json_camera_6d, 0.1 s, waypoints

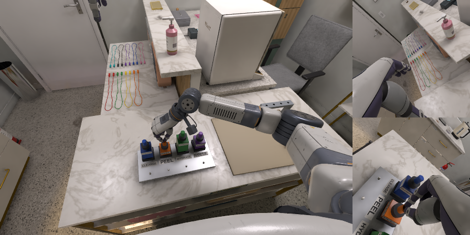R -54 91 651, -1 62 78, -98 15 -13, 0, tips 14 40 124, 19 51 125, 6 44 69, -10 41 61, -22 40 55. L -195 -278 394, 0 63 77, 20 76 -62, 96, tips 15 12 123, 21 -106 124, 4 -106 125, -13 -107 122, -28 -104 102. Base. Camera 689, 0 -63 -77
{"right": {"position": [-0.054, 0.091, 0.651], "rotation": [0.204, 0.766, -0.610, -0.979, 0.155, -0.133], "gripper": 0.000, "thumb": [0.014, 0.040, 0.124], "index": [0.019, 0.051, 0.125], "middle": [0.006, 0.044, 0.069], "ring": [-0.010, 0.041, 0.061], "little": [-0.022, 0.040, 0.055]}, "left": {"position": [-0.195, -0.278, 0.394], "rotation": [0.979, -0.159, 0.129, 0.205, 0.758, -0.619], "gripper": 0.096, "thumb": [0.015, 0.012, 0.123], "index": [0.021, -0.106, 0.124], "middle": [0.004, -0.106, 0.125], "ring": [-0.013, -0.107, 0.122], "little": [-0.028, -0.104, 0.102]}, "base": [0.000, 0.000, 0.000]}

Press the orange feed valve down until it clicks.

{"right": {"position": [-0.054, 0.091, 0.652], "rotation": [0.193, 0.754, -0.628, -0.981, 0.150, -0.122], "gripper": 0.000, "thumb": [0.016, 0.049, 0.121], "index": [0.019, 0.042, 0.122], "middle": [0.006, 0.044, 0.069], "ring": [-0.010, 0.041, 0.061], "little": [-0.021, 0.040, 0.055]}, "left": {"position": [-0.195, -0.280, 0.397], "rotation": [0.979, -0.159, 0.130, 0.205, 0.756, -0.621], "gripper": 0.096, "thumb": [0.015, 0.012, 0.123], "index": [0.021, -0.106, 0.124], "middle": [0.004, -0.106, 0.125], "ring": [-0.013, -0.107, 0.122], "little": [-0.028, -0.104, 0.102]}, "base": [0.000, -0.001, 0.000]}
